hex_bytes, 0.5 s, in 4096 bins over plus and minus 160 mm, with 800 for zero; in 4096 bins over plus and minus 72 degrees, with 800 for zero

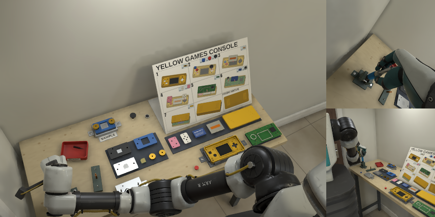R -317 1055 480, 0 100 0, -50 0 87, 11, tips 15 33 124, 24 60 126, 5 58 126, -10 42 56, -23 42 51. Base. Camera 1993, 3 80 60, 100 -4 0

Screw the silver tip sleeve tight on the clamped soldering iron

7F58078018087FC225B7E8007A18028038687F68058867FC8057F085480A7EA834800800800
